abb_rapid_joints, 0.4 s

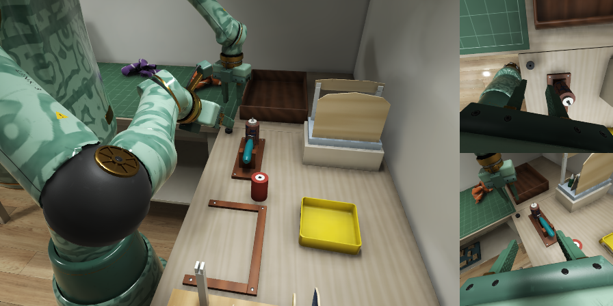R joints 60 44 -92 129 34 -53 -117, 385 -24 219, 47 63 -62, 80 -60 0, 75. L joints 93 37 -124 90 108 -66 124, 470 239 137, 0 0 -100, 80 -59 0, 38. Torso joints 456. Base. Camera 333 -662 580, 11 80 -58, 99 -15 -2
T_ROB_R: MoveAbsJ [60.1,44.4,-91.6,128.6,33.6,-52.8,-116.6], vmax, fine, tool0;
T_ROB_R: g_MoveTo 75.0;
T_ROB_L: MoveAbsJ [93.2,37.4,-123.6,90.0,108.5,-66.3,124.1], vmax, fine, tool0;
T_ROB_L: g_MoveTo 37.9;
Set_torso [455.8];
Set_base [0.0,0.0,0.0];

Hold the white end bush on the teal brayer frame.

T_ROB_R: MoveAbsJ [60.1,44.4,-91.6,128.7,33.6,-52.9,-116.5], vmax, fine, tool0;
T_ROB_L: MoveAbsJ [91.8,25.1,-120.0,77.9,115.8,-70.8,124.5], vmax, fine, tool0;
